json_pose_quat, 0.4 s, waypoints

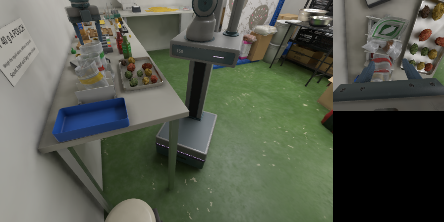R 435 -384 1033, 0 -1 -100, -86 51 0, 68. Base. Camera 938 191 1236, -69 -30 -66, -40 92 0
{"arm": {"position": [0.435, -0.384, 1.033], "rotation": [0.003, 0.493, -0.870, 0.004], "gripper": 0.068}, "base": [0.000, 0.000, 0.000]}

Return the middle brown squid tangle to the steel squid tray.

{"arm": {"position": [0.354, -0.514, 1.016], "rotation": [0.001, 0.302, -0.953, 0.001]}, "base": [0.000, 0.000, -0.001]}
